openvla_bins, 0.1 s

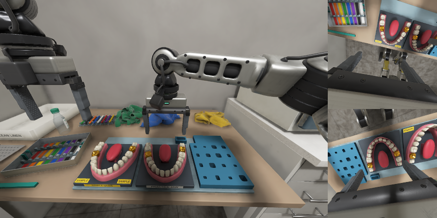R 6 70 363, 0 90 43, -100 -1 2, 110. L -241 12 254, 0 90 43, 100 0 -1, 110. Base. Camera 394, 0 -90 -43

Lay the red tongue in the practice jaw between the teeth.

127 124 122 128 128 128 254 128 128 128 128 128 128 255 128 128 128
